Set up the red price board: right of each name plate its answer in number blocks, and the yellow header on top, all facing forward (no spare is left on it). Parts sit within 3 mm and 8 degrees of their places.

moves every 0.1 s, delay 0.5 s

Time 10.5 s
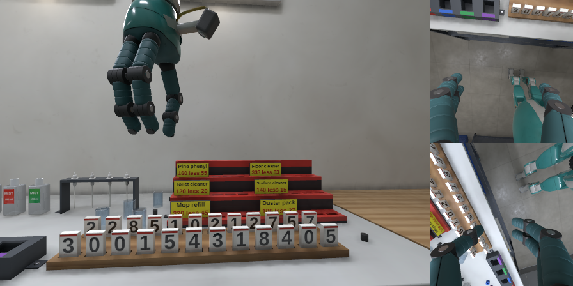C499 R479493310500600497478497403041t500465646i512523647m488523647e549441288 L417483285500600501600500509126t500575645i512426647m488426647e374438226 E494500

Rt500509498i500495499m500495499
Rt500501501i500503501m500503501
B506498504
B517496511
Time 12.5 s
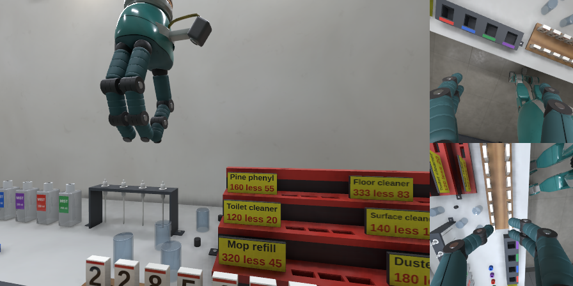C499 R478494310499600496478496402025t500478646i512520647m488520647e549442287 L414487282500600500600500509126t500575645i512426647m488426647e371440221 E494500

hold
hold
hold
hold
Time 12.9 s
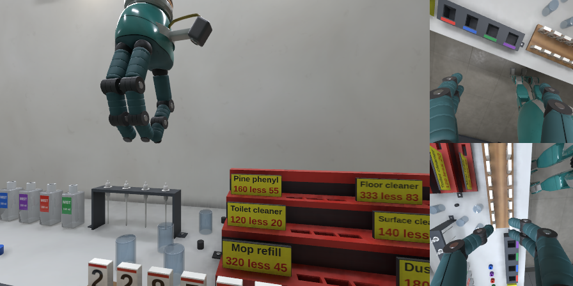C499 R478494310499600497478497402025t500478646i512520647m488520647e549442288 L414487282500600500600500509126t500575645i512426647m488426647e371441222 E494500

hold
hold
E488513
E468538
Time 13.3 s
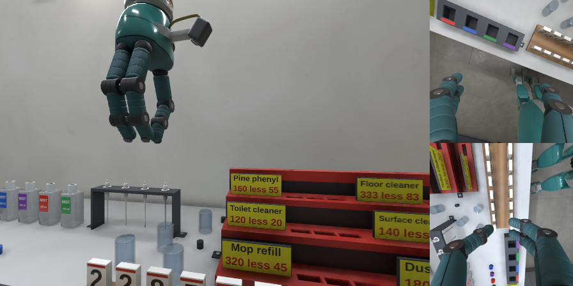C499 R478494310499600497478497402025t500478646i512520647m488520647e549442288 L414487282500600500600500509126t500575645i512426647m488426647e371441222 E494500

E448562
E442569
E454554
hold
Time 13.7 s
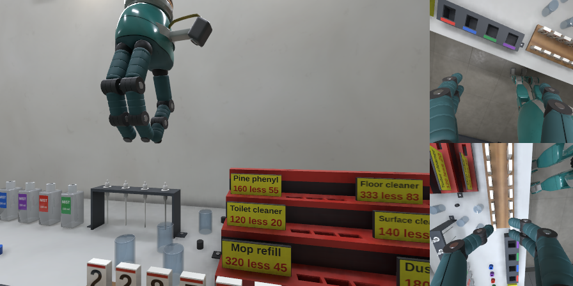C500 R478494310499600497479497402025t500478646i512520647m488520647e548442288 L413487281500600500600500510126t500575645i512426647m488426647e371440220 E494501

hold
hold
hold
hold
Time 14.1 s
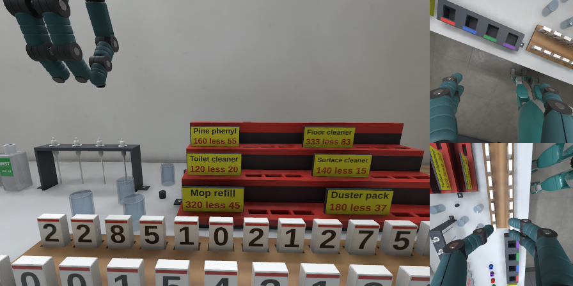C514 R460488303500600497501497400025t500478646i512520647m488520647e534435297 L403481261500600500595500531126t500575645i512426647m488426647e376434192 E481515

hold
R495511503
R490524506
R484539510
R479549512
R479558511
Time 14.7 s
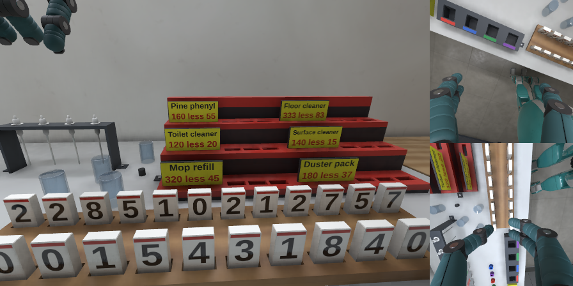C517 R457487301500600497505497400025t500478646i512520647m488520647e531434298 L402479257500600500594500535126t500575645i512426647m488426647e377433187 E479518

R483559510
R489555507
R494548504
R497537501
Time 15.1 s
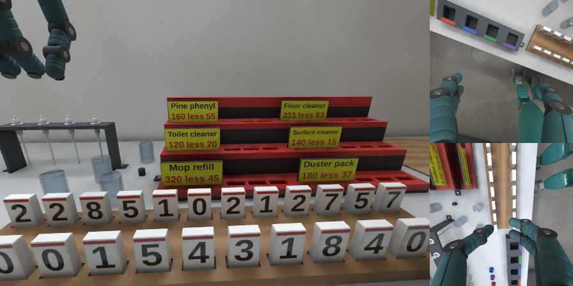C517 R452499305500600496505496400025t500478646i512520647m488520647e524443299 L402479257500600500594500535126t500575645i512426647m488426647e377433187 E479518

R499525500
R500512500
R500505500
hold
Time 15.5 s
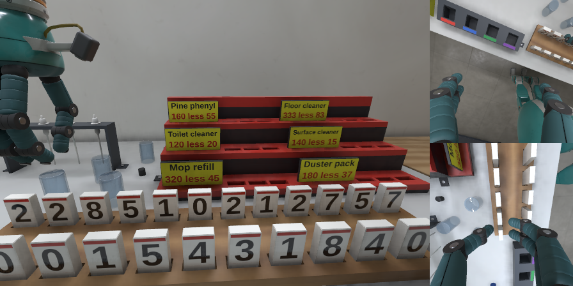C517 R445524308501600496505496400025t500478646i512520647m488520647e518458299 L402479257499600500594500535126t500575645i512426647m488426647e377433187 E479518

hold
hold
R499504499500499500500t500506500i500495500m500495500
R498508499
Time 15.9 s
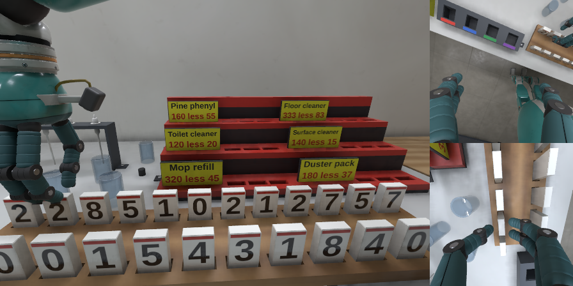C517 R445533309500600497504497400025t500478646i512520647m488520647e517461299 L402479257500600500594500535126t500575645i512426647m488426647e377433187 E479518

R498509499t500506500i500495500m500495500
R499506500t500506500i500495500m500495500
R500503500t500505500i500495500m500495500
Rt500506500i500495500m500495500
Rt500503499i500498499m500498499
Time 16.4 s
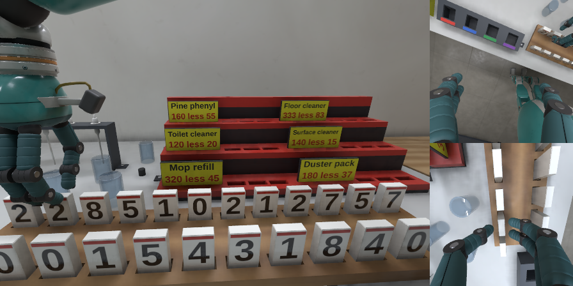C517 R444534308500600497505497400020t500481646i512518647m488518647e516463298 L402479257500600500594500535126t500575645i512426647m488426647e377433187 E479518

R500498500t500507496i500495497m500495497
R500488500t500512494i500491496m500491496
R501474501t500513494i500490496m500490496
R506457503
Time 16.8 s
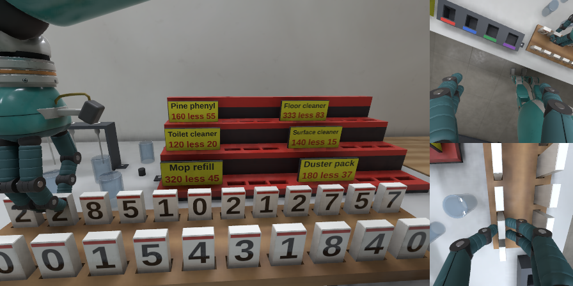C517 R444536308500600497505497400009t500487646i512513647m488513647e516464298 L402479257500600500594500535126t500575645i512426647m488426647e377433187 E479518

R513447506
R526447511
R539454516
R550467521
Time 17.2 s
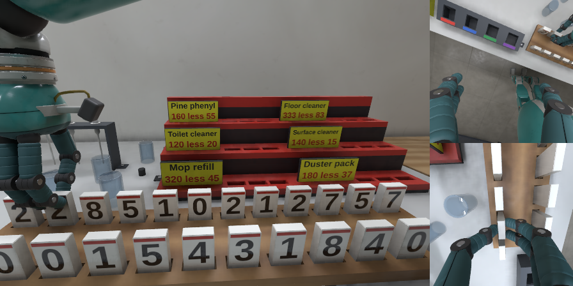C517 R444533308500600497505497400007t500488645i512512646m488512646e516460298 L402479257500600500594500535126t500575645i512426647m488426647e377433187 E479518

R557481524
R560492524
R560500524
R561507524499500499500
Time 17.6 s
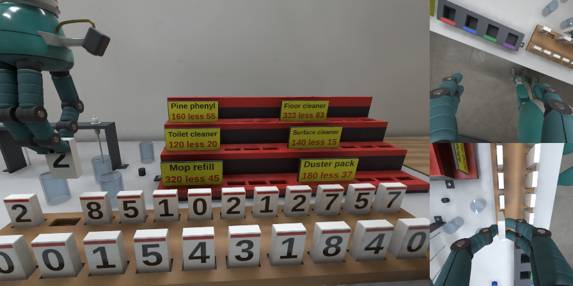C517 R453511312500600497505497400007t500488645i512512646m488512646e528448302 L402479257500600500594500535126t500575645i512426647m488426647e377433187 E479518

R560512524e551503502
R556521523e547506499
R551530520
R538537515
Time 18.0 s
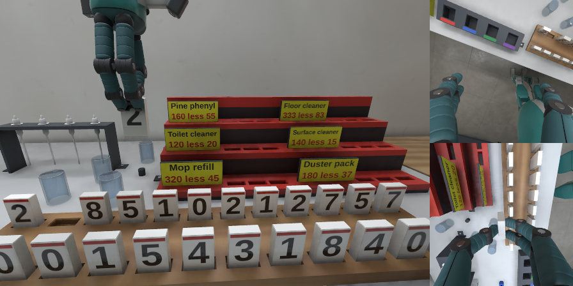C517 R477504321500600497505497400007t500488645i512512646m488512646e553444307 L402479257500600500594500535126t500575645i512426647m488426647e377433187 E479518

R524540510
R511534504
R503525501
R500513500
